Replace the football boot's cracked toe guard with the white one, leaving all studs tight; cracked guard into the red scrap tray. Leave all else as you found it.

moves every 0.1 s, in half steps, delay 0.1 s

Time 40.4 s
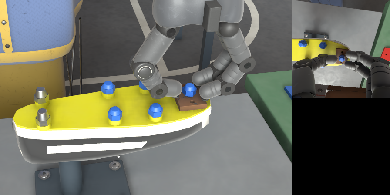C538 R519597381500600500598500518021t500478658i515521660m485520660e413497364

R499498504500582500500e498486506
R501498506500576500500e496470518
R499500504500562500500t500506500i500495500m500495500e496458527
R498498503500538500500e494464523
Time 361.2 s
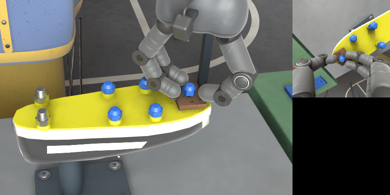C538 R521597381500600500410500544021t500478658i515521660m485521660e416464396

Rt500505500i500495500m500495500
Ri500495500m500495500
Rt500503500i500495500m500495500
Rt500503500i500495500m500495500
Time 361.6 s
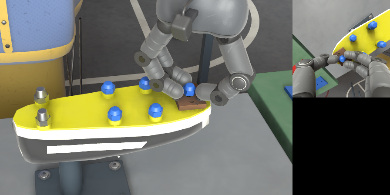C538 R521597381500600500411500545011t500483658i515515660m485516660e416464396

Rt500503500i500495500m500495500
Rt500503500i500495500m500495500
Rt500499500i500500499m500495500
Rt500498500m500495500
R499498502499498502500t500501499i500498499m500499499
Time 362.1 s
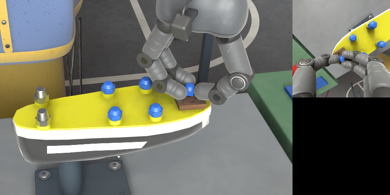C538 R521597381500600500411500545006t500483659i515512660m485511661e416464396

R500498500499496502500t500504498i500496499m500499498
Rm500499498
Rt500501500i500500499m500499500
Rt500497501i500502500m500500501
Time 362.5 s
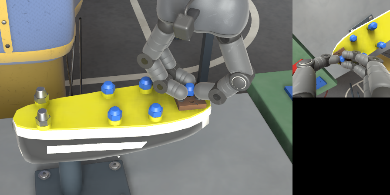C538 R521597381499600500410500544005t500484659i515512660m485512661e417464397

Rt500496501i500504500m500501501
Rt500495500i500505500m500503500
Rt500495500i500505500m500504500
Ri500506500m500511499
Rm500511499
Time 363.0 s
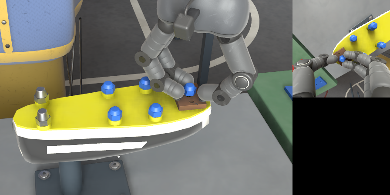C538 R521597380499600500410500544015t500479659i515516660m485515661e417464397

Rm500507499
R499498504m500501500
Ri500501500m500498500
R500498503
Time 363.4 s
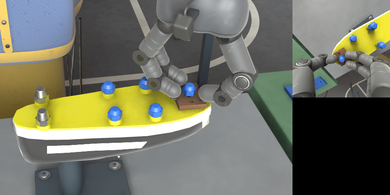C538 R520597381499600500410500544021t500477659i515520660m485522660e417464397

Rt500501500
Rm500499500
R502498501
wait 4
R500498503498504499500t500504500i500496500m500496500
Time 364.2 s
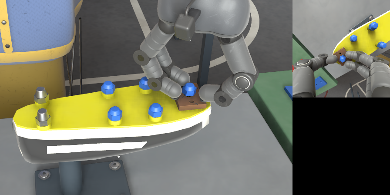C538 R521597380499600500410499544020t500478659i515520660m485521660e417464397

Rt500505500i500495500m500495500
R498498503500502500500i500495500m500495500
Rt500504500i500495500m500495500
Rt500503500i500495500m500495500
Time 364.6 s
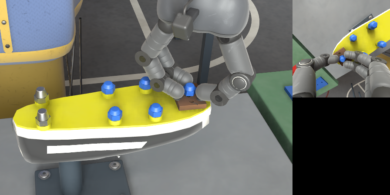C538 R521597381500600500411500545011t500483659i515516660m485516660e417464396

Rt500503500i500495500m500495500
Rt500498500i500495500m500495500
Ri500500499m500495500
Rt500501499i500499499m500499499
R502498501500498500500t500504498i500498498m500499498
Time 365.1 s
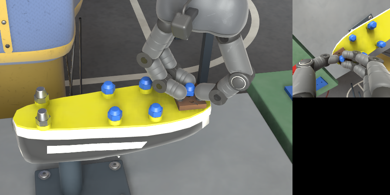C538 R520597381500600500411500545006t500483659i515512660m485511661e417464396

R502498501500496500500t500506498i500496499m500497498
R502498501500496500500t500503499i500497499m500497499
Rt500499500i500499500m500499500
Rt500497500i500501500m500501500
